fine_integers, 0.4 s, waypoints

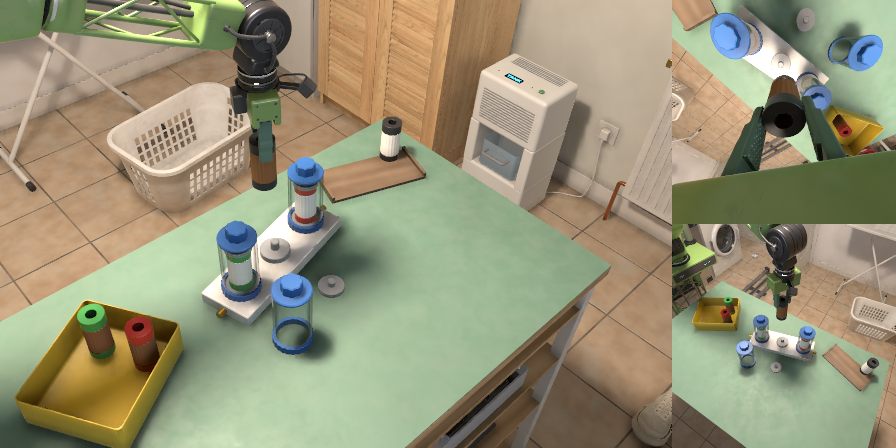R 988 -47 300, 1 0 -100, -30 -95 0, 45. Base. Camera 520 -896 1054, 43 58 -69, 82 -58 3
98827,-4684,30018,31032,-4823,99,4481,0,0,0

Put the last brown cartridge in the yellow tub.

89638,-6398,29821,30953,-5350,35,3495,13,10,0
